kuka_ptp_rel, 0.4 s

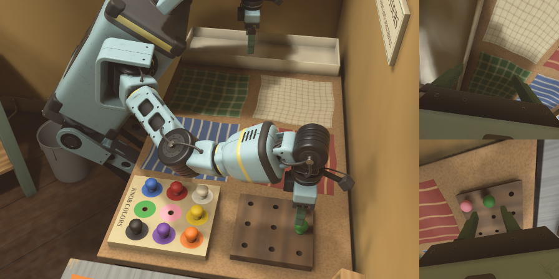R joints 115 64 -48 57 68 -114 -5, 528 -630 898, 1 2 -100, -14 -99 -2, 50. L joints 148 19 -85 104 113 -97 87, 431 29 962, 0 0 -100, 0 -100 0, 110. Torso joints 263. Base. Camera 346 -1299 1730, -3 74 -67, 100 3 -1

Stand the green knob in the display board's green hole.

R: PTP_REL {A1 -5.94, A2 0.12, A3 0.62, A4 0.15, A5 1.11, A6 5.22, A7 0.30}
L: PTP_REL {A1 -0.03, A2 0.03, A3 -0.01, A4 -0.02, A5 -0.02, A6 0.00, A7 -0.06}
